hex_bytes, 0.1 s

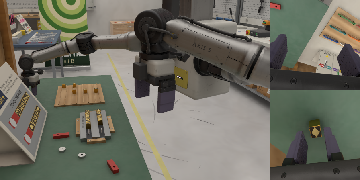R -563 508 1365, 0 100 1, 99 0 -15, 33. L 44 241 609, 0 100 0, 47 0 -88, 94. Base. Camera 551, 0 34 94, 100 0 0

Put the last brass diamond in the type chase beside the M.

7F980783A800800800A57800800800800800800000800800800
